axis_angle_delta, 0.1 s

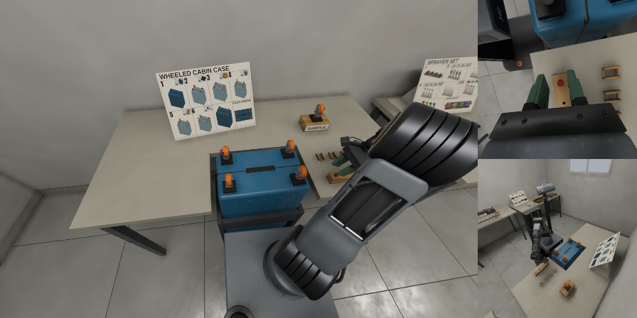R 341 -250 89, -1 49 -87, 100 3 0, 34. Base. Head -5 52. Camera 15 160 609, 61 -6 -79, -9 -100 0

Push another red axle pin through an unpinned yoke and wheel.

position: 0.0 -0.1 -1.2
base: 0.0 0.0 0.0
head: -0.1 0.0
